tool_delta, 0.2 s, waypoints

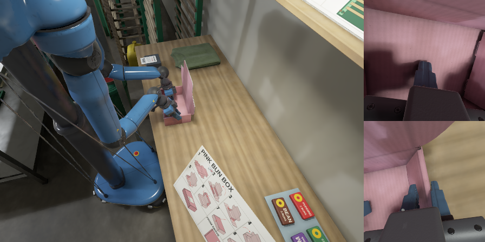R -31 902 701, 52 85 3, 16 -6 -98, 24. L -68 952 838, 24 94 -26, 14 -29 -95, 0. Base. Camera 970, -1 81 59, 100 1 0

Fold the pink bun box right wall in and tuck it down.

R498498503501500500505 L500500504499500500501 B500500500
